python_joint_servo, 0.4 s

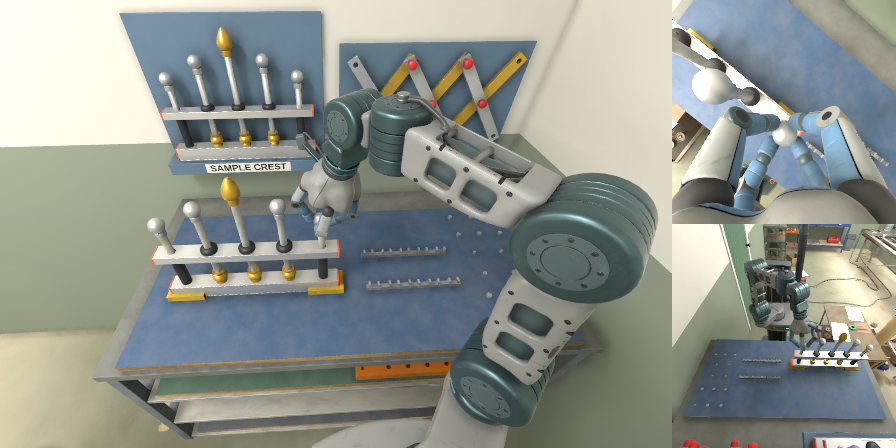R joints 37 -79 -3 95 3 67 135, 499 160 258, 28 22 -94, -8 -97 -25, 25, tips 0 -20 157, 22 0 157, 0 24 157, -22 0 156. Torso joints 584. Base. Head -4 43. Camera 23 158 682, 73 -5 -68, -6 -100 0
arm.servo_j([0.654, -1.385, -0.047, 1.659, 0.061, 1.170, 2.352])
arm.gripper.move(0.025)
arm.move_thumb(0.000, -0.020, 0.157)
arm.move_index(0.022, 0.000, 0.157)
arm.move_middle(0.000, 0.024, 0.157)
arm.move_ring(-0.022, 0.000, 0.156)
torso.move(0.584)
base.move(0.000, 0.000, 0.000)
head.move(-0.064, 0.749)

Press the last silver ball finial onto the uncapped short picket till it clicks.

arm.servo_j([0.651, -1.378, -0.044, 1.649, 0.053, 1.183, 2.356])
arm.gripper.move(0.026)
arm.move_thumb(0.000, -0.022, 0.157)
arm.move_index(0.024, 0.000, 0.158)
arm.move_middle(0.000, 0.026, 0.157)
arm.move_ring(-0.024, 0.000, 0.156)
